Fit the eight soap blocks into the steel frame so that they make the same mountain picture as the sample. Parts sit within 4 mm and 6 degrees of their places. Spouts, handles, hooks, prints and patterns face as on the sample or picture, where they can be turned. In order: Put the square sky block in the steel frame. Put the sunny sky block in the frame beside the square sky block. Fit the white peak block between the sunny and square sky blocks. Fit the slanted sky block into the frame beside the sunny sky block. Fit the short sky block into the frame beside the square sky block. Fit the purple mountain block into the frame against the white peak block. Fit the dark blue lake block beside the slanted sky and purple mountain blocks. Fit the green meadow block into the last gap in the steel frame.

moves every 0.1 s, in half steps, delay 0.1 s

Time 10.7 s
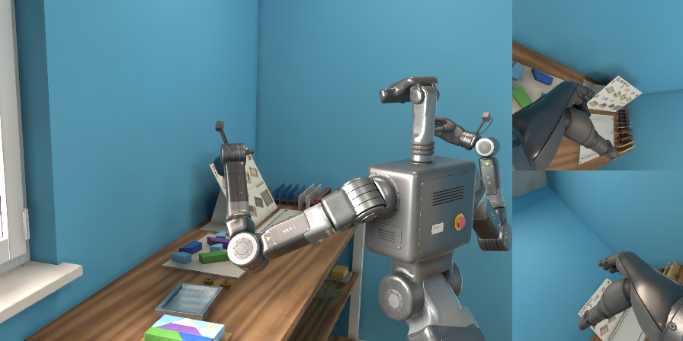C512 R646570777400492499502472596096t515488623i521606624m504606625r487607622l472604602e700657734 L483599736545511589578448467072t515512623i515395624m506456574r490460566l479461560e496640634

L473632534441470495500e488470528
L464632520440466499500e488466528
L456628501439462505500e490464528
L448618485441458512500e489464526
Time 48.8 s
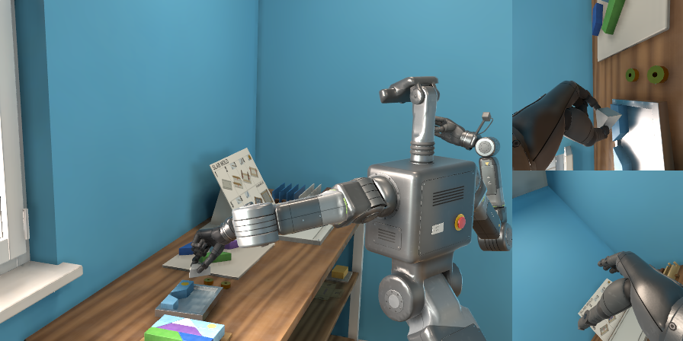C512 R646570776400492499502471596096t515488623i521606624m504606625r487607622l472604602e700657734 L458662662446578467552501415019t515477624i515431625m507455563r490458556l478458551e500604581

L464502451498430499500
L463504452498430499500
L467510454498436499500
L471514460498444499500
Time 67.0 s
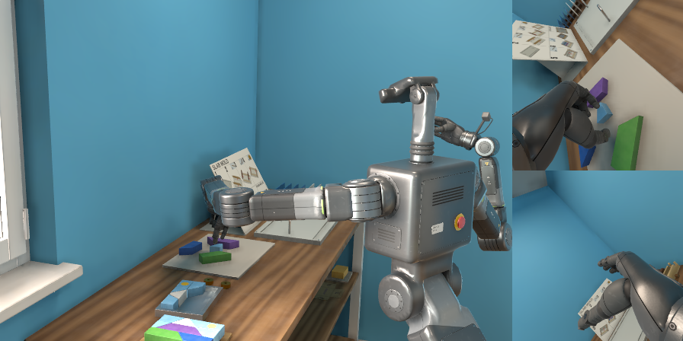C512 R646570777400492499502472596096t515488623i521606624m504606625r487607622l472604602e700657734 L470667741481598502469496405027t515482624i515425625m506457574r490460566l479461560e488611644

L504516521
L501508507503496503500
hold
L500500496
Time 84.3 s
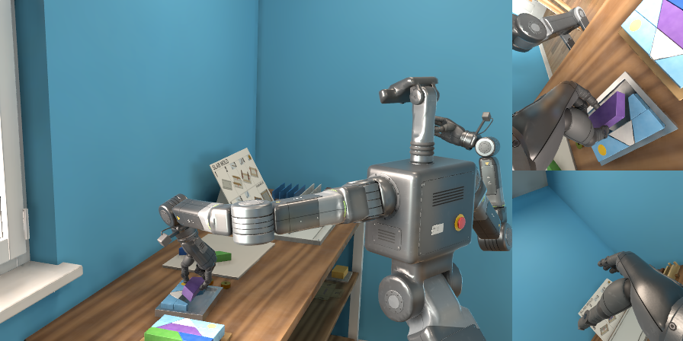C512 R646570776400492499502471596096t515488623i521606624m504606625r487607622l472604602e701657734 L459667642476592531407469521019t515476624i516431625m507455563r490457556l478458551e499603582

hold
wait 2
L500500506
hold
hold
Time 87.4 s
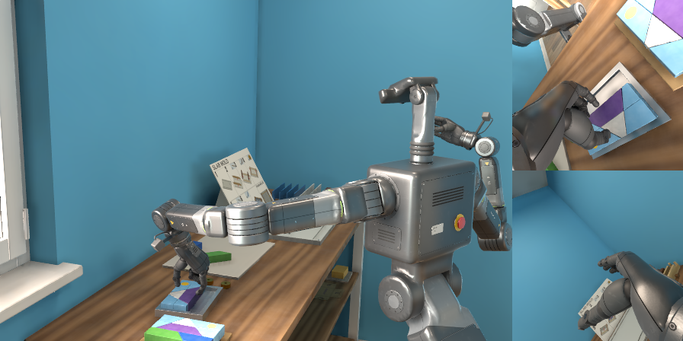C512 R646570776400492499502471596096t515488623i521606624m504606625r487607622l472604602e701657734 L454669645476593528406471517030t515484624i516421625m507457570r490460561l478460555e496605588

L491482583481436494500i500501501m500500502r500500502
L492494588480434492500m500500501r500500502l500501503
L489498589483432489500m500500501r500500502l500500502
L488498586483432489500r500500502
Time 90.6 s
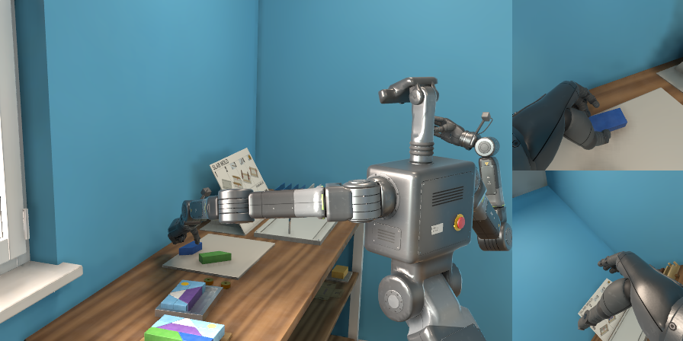C512 R646570777400492499502472596096t515488623i521606624m504606625r487607622l472604602e701657734 L443670743526582551590500456030t515484624i515422626m506457574r490460566l479461559e487610640

hold
hold
L498500495
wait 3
L506512507
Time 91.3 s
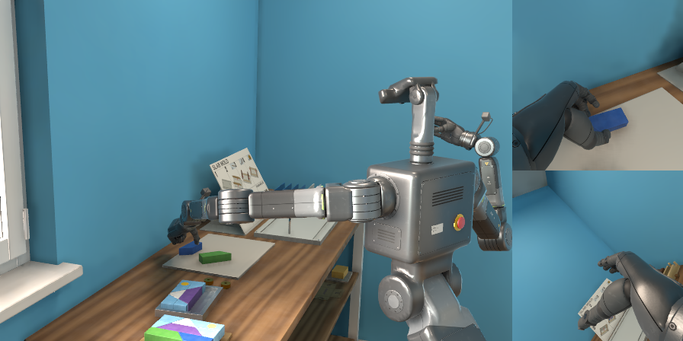C512 R646570777400492499502472596096t515488623i521606624m504606625r487607622l472604602e701657734 L443670743526582551590500456030t515484624i515422626m506457574r490460566l479461559e487610640

L509524515
L510528517
L506520516
L503512508
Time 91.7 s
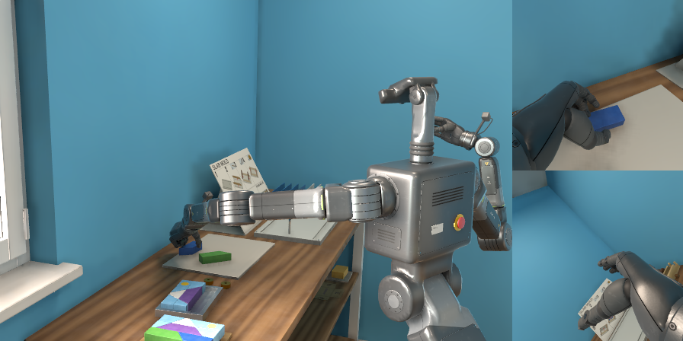C512 R646570777400492499502472596096t515488623i521606624m504606625r487607622l472604602e701657734 L444674745526582551590500456030t515484624i515422626m506457574r490460566l479461559e488612642

hold
hold
hold
Lt500496501i500505500
L500500500
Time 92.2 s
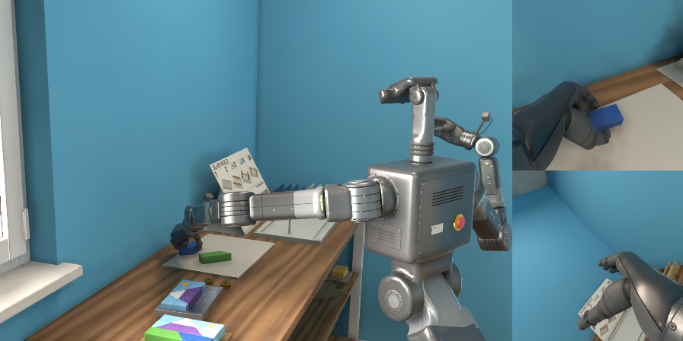C512 R646570777400492499502472596096t515488623i521606624m504606625r487607622l472604602e701657734 L444675746525582551590500456030t515484624i515422626m506457574r490460566l479461559e488613644

Lt500495500i500505500
L500502500t500495500i500506500
Lt500495500i500506500
L501500498t500496500i500506500
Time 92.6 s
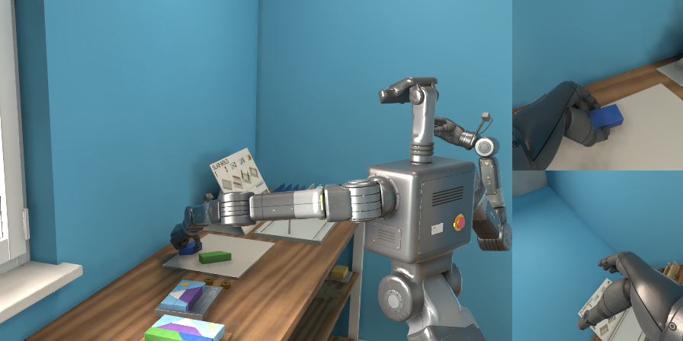C512 R646570777400492499502472596096t515488623i521606624m504606625r487607622l472604602e701657734 L444676746525582551590500456021t515478625i515429626m506457574r490460566l479461559e489613644

Li500504499
L498498499t500492498i501509498m500500498r500500498l500499499
L498498499t500486496i501514496m500500497r500500497l501500497
L501496498t501485496i502514496m500500497
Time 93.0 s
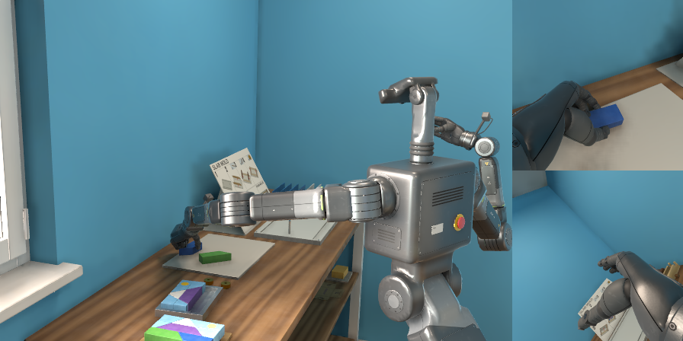C512 R646570777400492499502472596096t515488623i521606624m504606625r487607622l472604602e701657734 L444676746525582551590500456019t515477625i515431626m506457573r490460565l479461558e489613644

L501492498t501485497i502516496m500500497r500500497l501500497
L501486498m500500497r500500497
L500466500m500500497l500500498
L500448494t502484496m500500497r500500497l500500498
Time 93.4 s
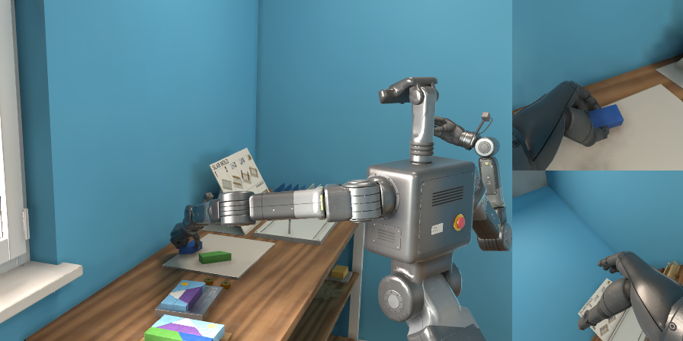C512 R646570777400492499502472596096t515488623i521606624m504606625r487607622l472604602e701657734 L445674746526582551590500456018t515477624i516432625m506456569r491460561l479461555e488613644

L507438466501498503500
L517446433502494505500m500500497r500499497l500499498
L525460404502492505500e490458390
L529476393504492506500t501485497m500500497
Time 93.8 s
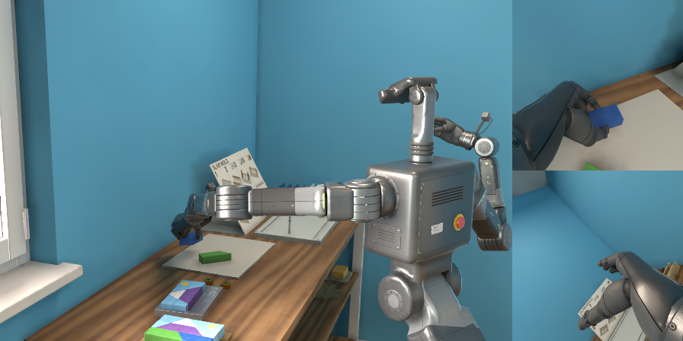C512 R646570777400492499502472596096t515488623i521606624m504606625r487607622l472604602e701657734 L446664738522582553591503458018t515477624i515431626m506456566r491460558l479460553e486606634

L532490386503494508500m500499498r499499499l500499499
L532498388503494508500
L531500389501492507500
L532500388502492505500m500499499r500499499l500499499
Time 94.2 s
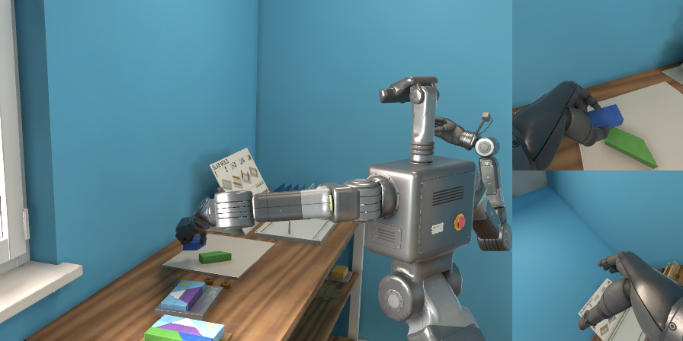C512 R646570776400492499502471596096t515488623i521606624m504606625r487607622l472604602e700657734 L452662717515582555592508463019t515477624i515431626m506456563r490459557l478459552e487604611

L532500388501492507500
L530500387503494508500
L529500389503494508500
L530500387503492508500
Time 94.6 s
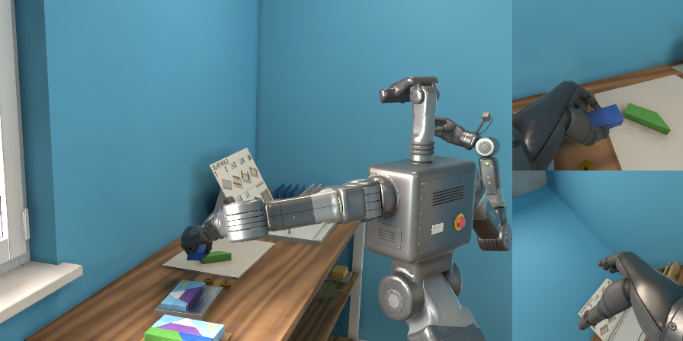C512 R646570776400492499502471596096t515488623i521606624m504606625r487607622l472604602e700657734 L457662695507582557594514468019t515477624i515431626m506455562r490458556l478458551e495604589

L531500389501492507500
Re500502500 L530502391501492507500e573482413
L529506393502494505500
L528510397504494506500
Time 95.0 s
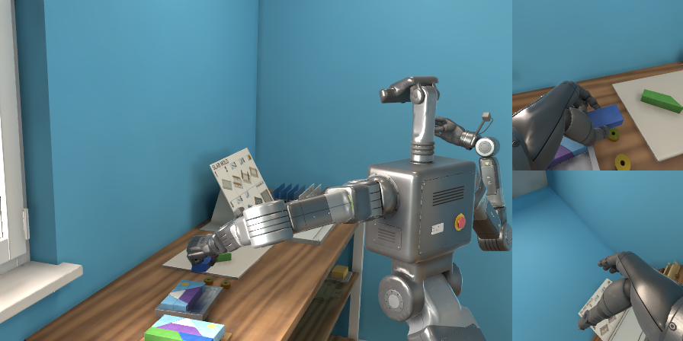C512 R646570776400492499502471596096t515488623i521606624m504606625r487607622l472604602e700657734 L463662673500581559595519474019t515477624i515431626m506455562r490458556l478458551e508600571

L525520404502494505500
L521524424502494505500
L513528449
L507528473499498502500
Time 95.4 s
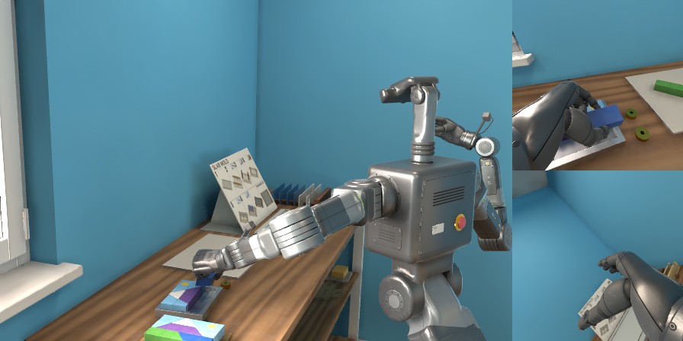C512 R646570776400492499502471596096t515488623i521606624m504606625r487607622l472604602e700657734 L468666655494579561595524478019t515477624i515431626m506455562r490458556l478458551e523600558

L502520490
hold
hold
hold
hold
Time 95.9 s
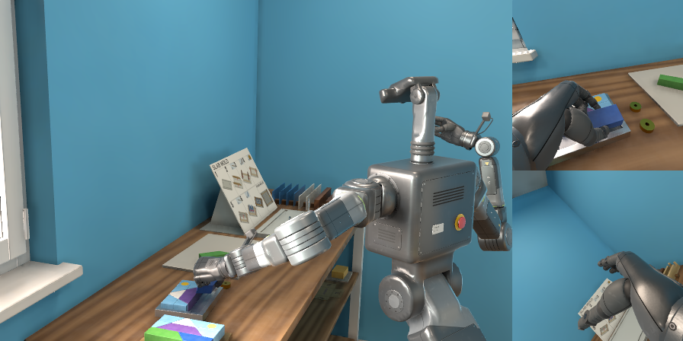C512 R646570776400492499502471596096t515488623i521606624m504606625r487607622l472604602e700657734 L468669653493580560595524479019t515477624i515431626m506455562r490458556l478458551e526603556

hold
L498498504
hold
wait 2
L499506502501500503500
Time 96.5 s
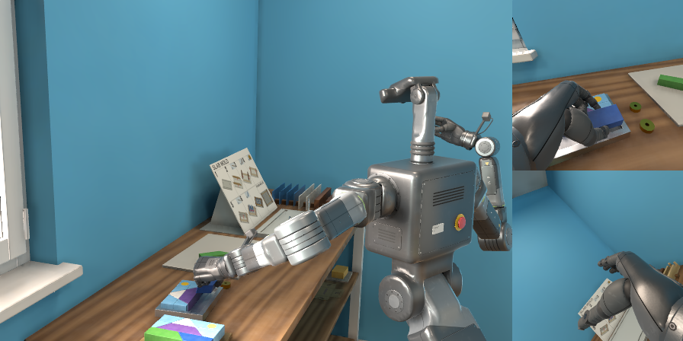C512 R646570776400492499502471596096t515488623i521606624m504606625r487607622l472604602e700657734 L468669653493580560595524479019t515477624i515431626m506455562r490458556l478458551e526603556

L499512502
L499514502
L499508502
L498506504
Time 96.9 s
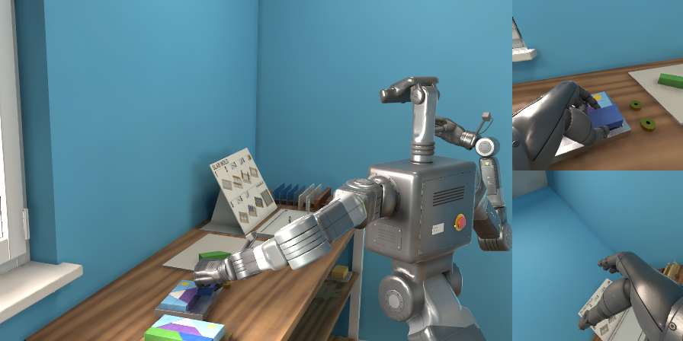C512 R646570776400492499502471596096t515488623i521606624m504606625r487607622l472604602e700657734 L468671653492579561594525479019t515477624i515431626m506455562r490458556l478458551e526605556

L498508504
L498510506
L500508506t502484496i501515496r500499499
L500506504
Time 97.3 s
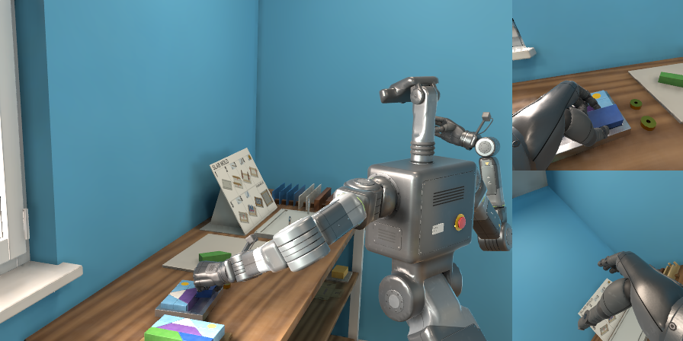C512 R646570776400492499502471596096t515488623i521606624m504606625r487607622l472604602e700657734 L468673654492579561594525479019t515477624i515431626m506455562r490458556l478458551e525606557

hold
L499502502
hold
hold
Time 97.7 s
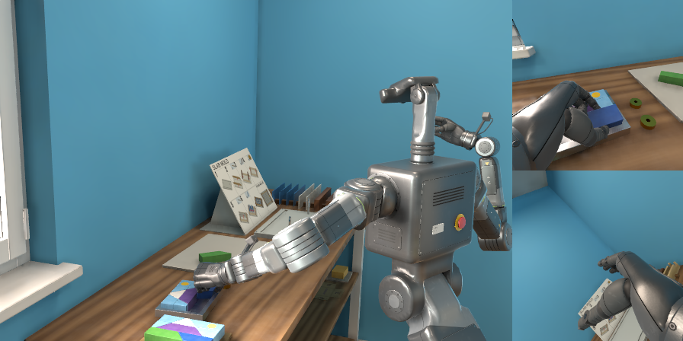C512 R646570776400492499502471596096t515488623i521606624m504606625r487607622l472604602e700657734 L468674654492579561594525479019t515477624i514431625m506455562r490457555l478458551e525607557

hold
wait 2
L498500504
hold
hold
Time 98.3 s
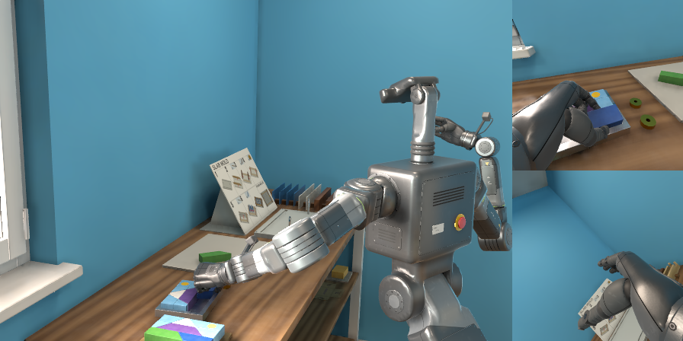C512 R646570776400492499502471596096t515488623i521606624m504606625r487607622l472604602e700657734 L468674654492579561594525479019t515477624i514432625m506455562r490457555l478458551e525607557

hold
L494500504t500492499i501507499
L491500505t500499500i500500501
L487500505t500501500i500499500
L485502505t501500500i500496500
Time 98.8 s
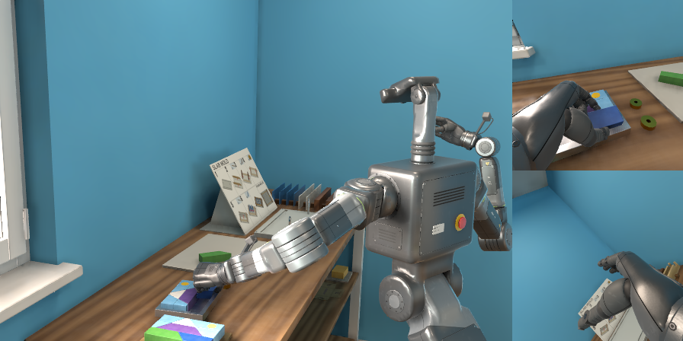C512 R646570776400492499502471596096t515488623i521606624m504606625r487607622l472604602e700657734 L468673654492579561594525479021t514480625i515433626m506455562r490457555l478458551e524607557

L487502505t501500500i500496500
Lt501501500i500496500
Lt500505499i500491500m500501504r500502504l500501503
L499496502i500493500m500502507r500501503
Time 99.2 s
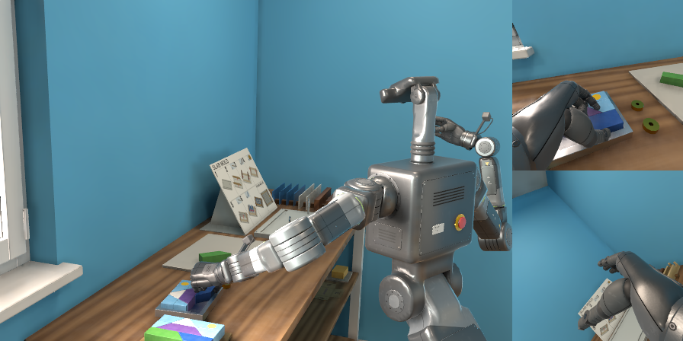C512 R646570776400492499502471596096t515488623i521606624m504606625r487607622l472604602e700657734 L466674654493579561594525479026t516482625i515427626m506455562r490457556l478458551e523607558

L501478509496500500500t499505500i500496500m500501508r500502507l501502506
L500458520490506502500t499502500m500500507r500501504l500501503
L502452553475516507500t499499500m500500505
L500464582463526511500t500497500r500500502l500500502
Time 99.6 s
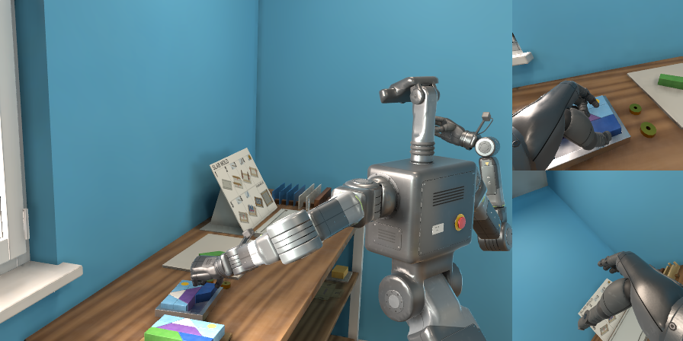C512 R646569776400492499502471596096t515488623i521606624m504606625r487607622l472604602e700657734 L466669657493582557594525475033t515487624i515422626m506456572r490459562l478460556e522603559

L506478611453532513500
L504488616450534516500r500500502
L507492618449534518500r500500502l501500502
L508496616448534522500
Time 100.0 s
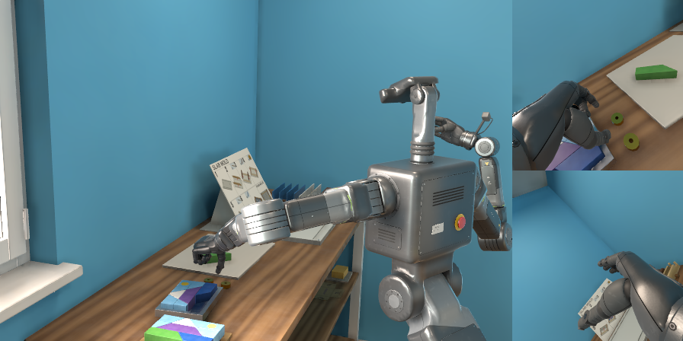C512 R646570777400492499502472596096t515488623i521606624m504606625r487607622l472604602e700657734 L467665676494595531583522449030t515484624i515422626m506457574r490460564l478460558e506600573

L512496618449532524500r500500502
L511498619449532529500e433526645
L508498620452530532500e446516657
L509500619455530535500
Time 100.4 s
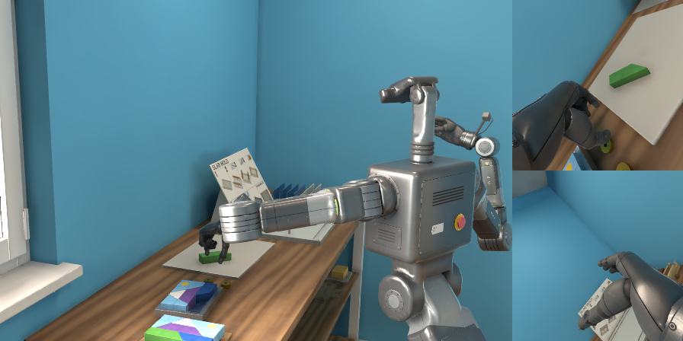C512 R646570776400492499502471596096t515488623i521606624m504606625r487607622l472604602e700657734 L468665697481598500567513427030t515484624i515422626m506457574r490460566l479460559e492607597

L512506618457528536500
L512508611461526536500
L511512598467522534500
L507514581474518530500
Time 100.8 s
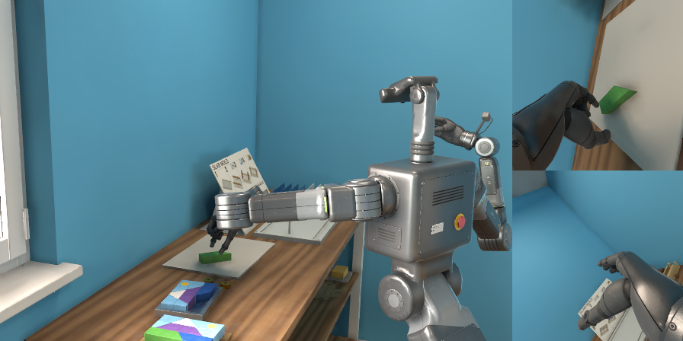C512 R646570777400492499502472596096t515488623i521606624m504606625r487607622l472604602e700657734 L470666719457588479550504414030t515484624i515422626m506457574r490460566l479460559e486609628

L505520556482512523500e513506579
L503522534489508515500e510504550
L502514516
L500506504
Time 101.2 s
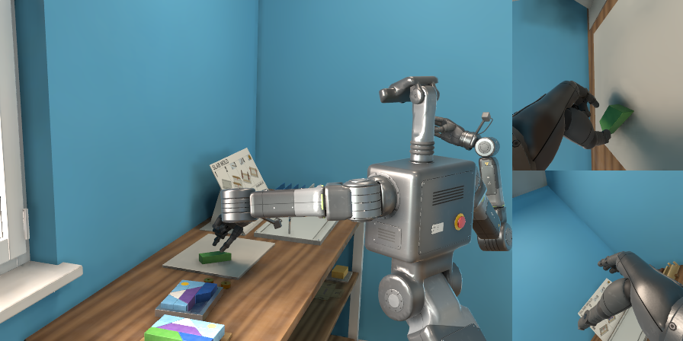C512 R646570777400492499502472596096t515488623i521606624m504606625r487607622l472604602e700657734 L470670729443578473543500410030t515484624i515422626m506457574r490460566l479460559e489611645

hold
L499500497
hold
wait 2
L500500496
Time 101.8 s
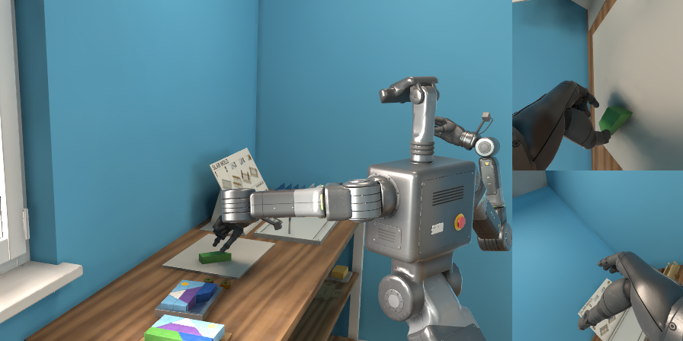C512 R646570777400492499502472596096t515488623i521606624m504606625r487607622l472604602e700657734 L470670729443578473543500410030t515484624i515422626m506457574r490460566l479460559e489611646

hold
hold
L498498499
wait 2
L490512494
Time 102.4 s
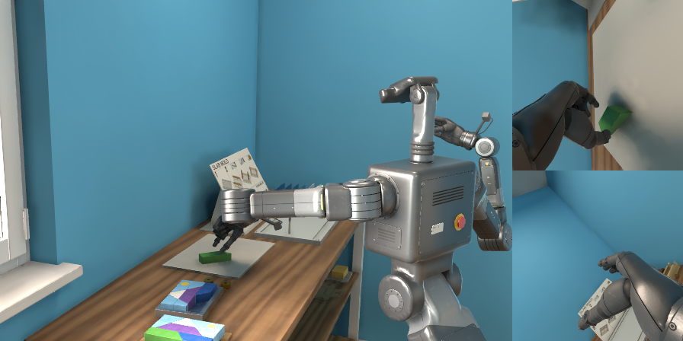C512 R646570777400492499502472596096t515488623i521606624m504606625r487607622l472604602e700657734 L470670729443578473543500410030t515484624i515422626m506457574r490460566l479460559e489611646

L479524489
L475528487
L478520491
L490512494
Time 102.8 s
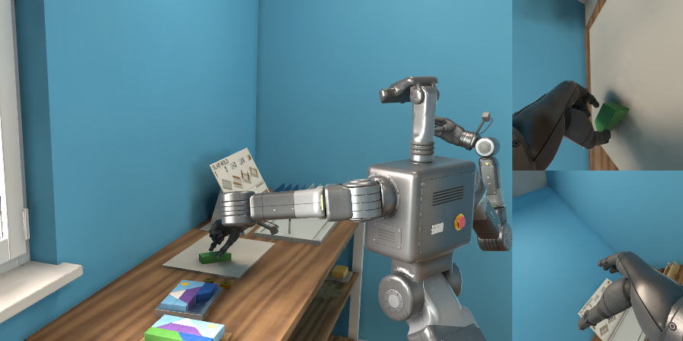C512 R646570777400492499502472596096t515488623i521606624m504606625r487607622l472604602e700657734 L467674728443578473543500410030t515484624i515422626m506457574r490460566l479460559e489613644

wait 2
L498498499
hold
Lt500495500i500506500
L500500500
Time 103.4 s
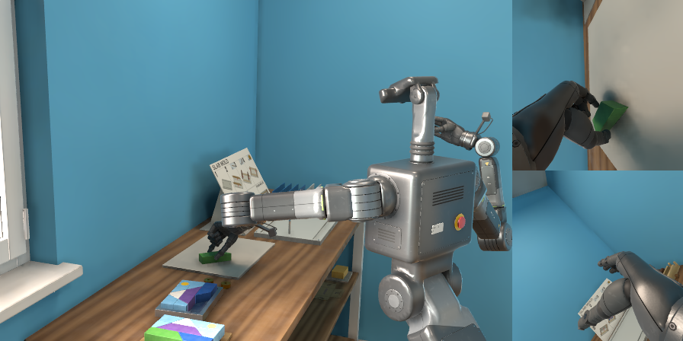C512 R646570777400492499502472596096t515488623i521606624m504606625r487607622l472604602e700657734 L466675727443578473543500410030t515484624i515422626m506457574r490460566l479460559e489613644

L500502500i500506500
Lt500496500i500506500
L498502499t500496500i500506500
Lt500496500i500507500
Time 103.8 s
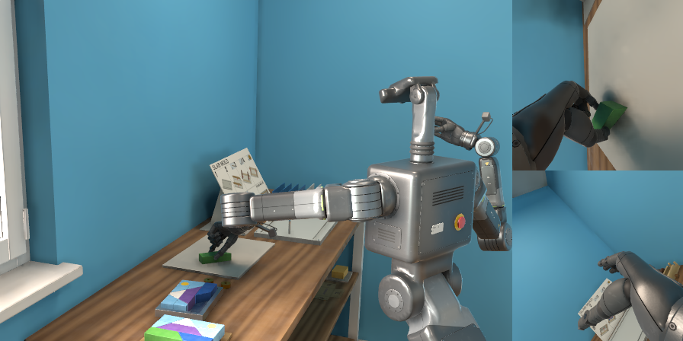C512 R646570777400492499502472596096t515488623i521606624m504606625r487607622l472604602e700657734 L466676727443578473543500410021t515479624i515429626m506457574r490460566l479460559e489614644

Lt500498499i501504499
Lt501492498i502509497m500500499r500500498l500500499
Lt501486497i502514496m500500497r500500497l500500497
L501498498t501485497
L501494498t501485497m500500497r500500497
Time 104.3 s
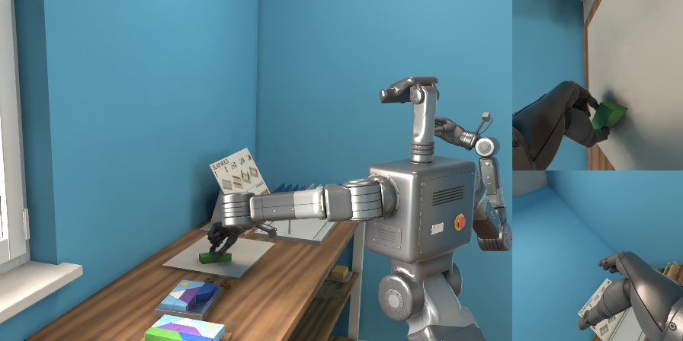C512 R646570777400492499502472596096t515488623i521606624m504606625r487607622l472604602e700657734 L466676727443578473543500410019t515479624i516432625m506457573r490460565l479460558e489614644

L498490499i502513497m500500497r500500497l501499498
L498476499m500500497l501499498
L499454497i502514496m500500497r500500497l500499498
L498440478502494501500
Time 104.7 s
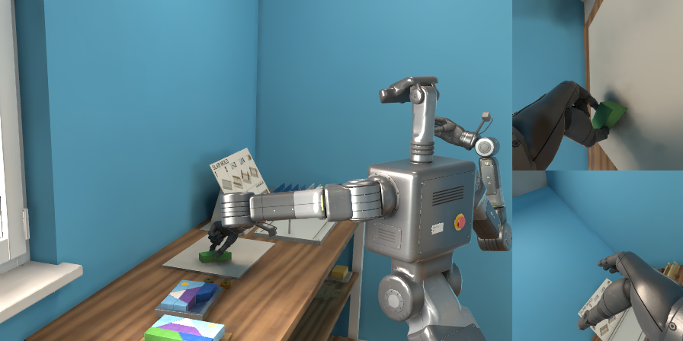C512 R646570777400492499502472596096t515488623i521606624m504606625r487607622l472604602e700657734 L466674727443578473543500410019t515478624i516432625m506456569r491460561l479460555e488613643

L497438445504484502500m500500497r500500497l500500498e489470454
L496456410506474502500e488476434
L497472388507470505500m500500497r499499498l500499498e492486425
L496488379507466505500e495496418
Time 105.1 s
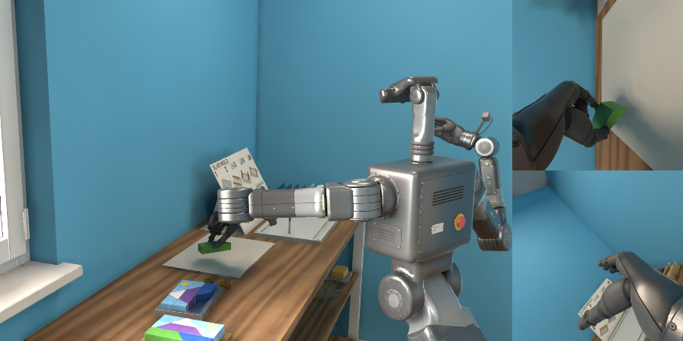C512 R646570777400492499502472596096t515488623i521606624m504606625r487607622l472604602e700657734 L466663718445578470550503414019t515478624i516432625m506456565r491460558l479459553e487608636

L496496379507464505500e500500422
L496500379507464505500t502486497m500499499r500499499l500500499e504502424
L495500381506464507500e506498422
L494500378506464507500
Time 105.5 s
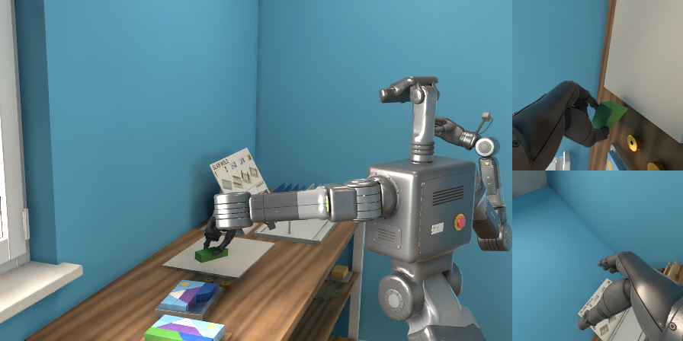C512 R646570777400492499502471596096t515488623i521606624m504606625r487607622l472604602e700657734 L465662694450578462568509428019t515478624i516432625m506456563r490459557l478458552e486608620

L494500378505464509500t501485497i501513497r500499499
L497500377503464508500
L496500379503466508500
L495502381503466508500
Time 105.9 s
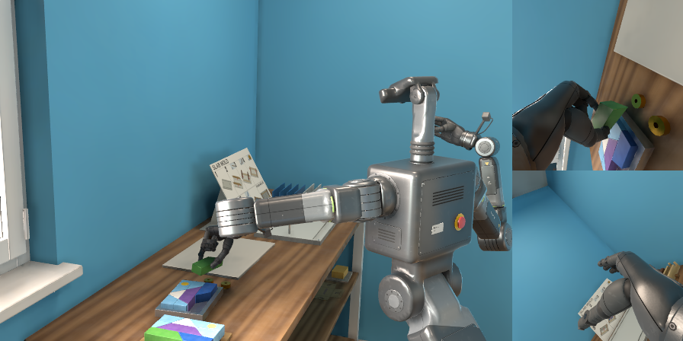C512 R646570776400492499502471596096t515488623i521606624m504606625r487607622l472604602e700657734 L465662670456577454583516446019t516478624i515432625m506455563r490458556l478458551e489607605

L493504382503464508500
L496508390501466507500
L495512403500470506500
L497518423500478506500
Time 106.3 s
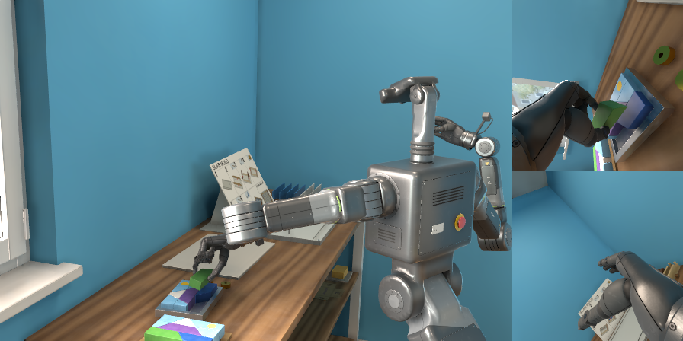C512 R646570776400492499502471596096t515488623i521606624m504606625r487607622l472604602e700657734 L464663647463577447592521467019t516477624i515432625m506455563r490457556l478458551e495606590

L495522448500484504500
L498518473
L498510490
L498502499498498499500
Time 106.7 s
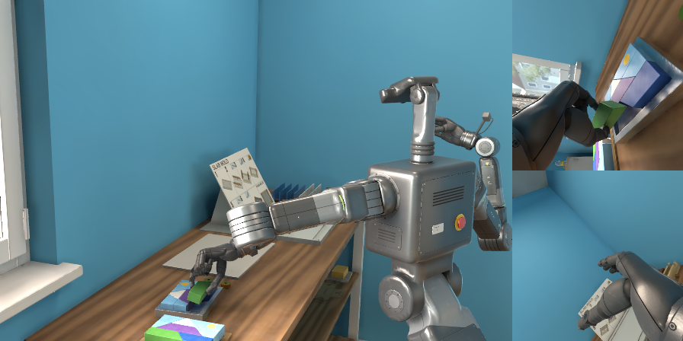C512 R646570776400492499502471596096t515488623i521606624m504606625r487607622l472604602e700657734 L464667635467576443594524478019t516477624i515432625m506455563r490457556l478458551e498605584

L499500502t500486497i503514496
hold
L499500502
L499508502498502499500
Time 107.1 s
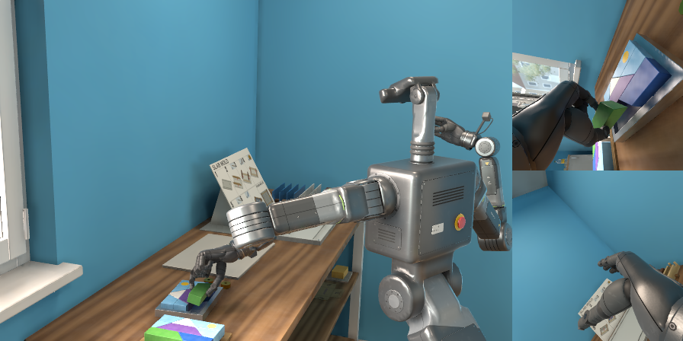C512 R646570776400492499502471596096t515488623i521606624m504606625r487607622l472604602e700657734 L464667635468575443595524479019t516478624i516432625m506455563r490457556l478458551e498605584

L501516503
L500520504498502499500
L498518504
L497516501
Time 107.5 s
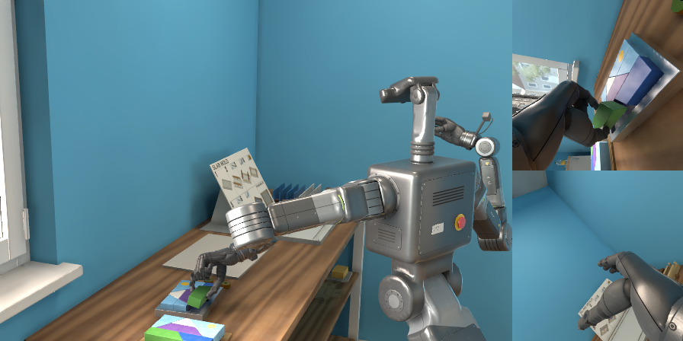C512 R646570776400492499502471596096t515488623i521606624m504606625r487607622l472604602e700657734 L464670635468575442595524478019t516478624i516432625m506455563r490457556l478458551e497606585

L497514501
L499512502
L499508502
L499506502
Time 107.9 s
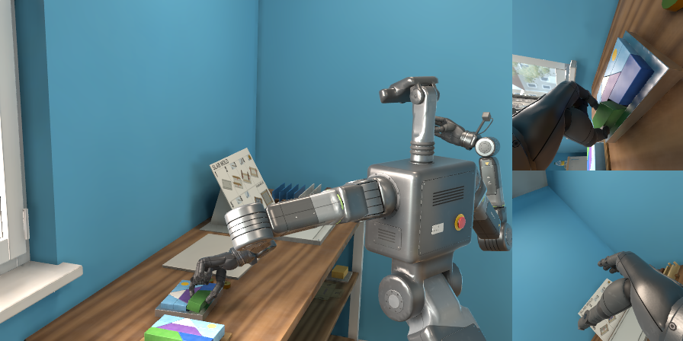C512 R646570776400492499502471596096t515488623i521606624m504606625r487607622l472604602e700657734 L464673635468575442595524477019t516478624i516432625m506455563r490457556l478458551e497607586

L497504501
hold
L499500502
hold
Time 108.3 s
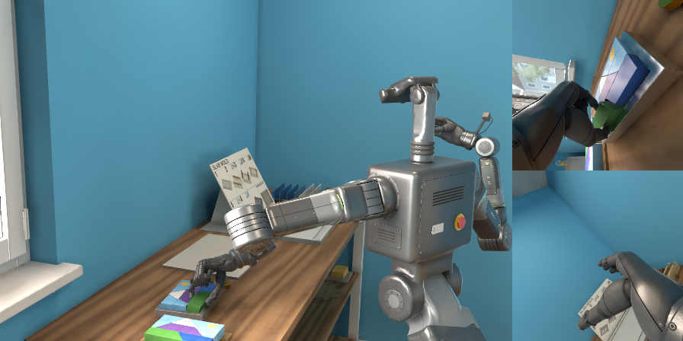C512 R646570776400492499502471596096t515488623i521606624m504606625r487607622l472604602e700657734 L464674635468575442595524477019t516477624i516432625m506455563r490457556l478458551e497607587

hold
hold
hold
L498500504
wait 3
L499498502t501489498i501511498
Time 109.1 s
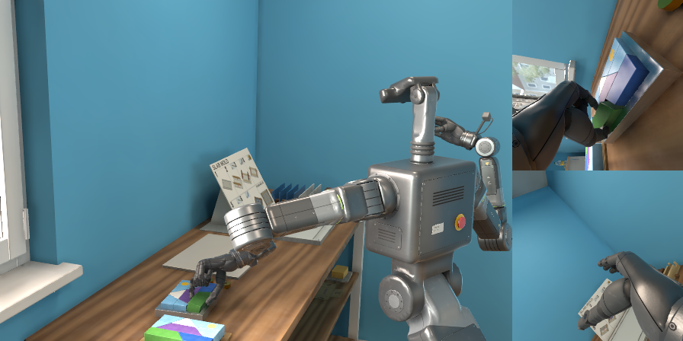C512 R646570776400492499502471596096t515488623i521606624m504606625r487607622l472604602e700657734 L464674635468575442595524478019t516477624i516432625m506455563r490457556l478458551e496608587

Lt500496499i500504499
L499496502t500501500i500499500
Lt500501500i500499500
L499494502t500502500i500498500
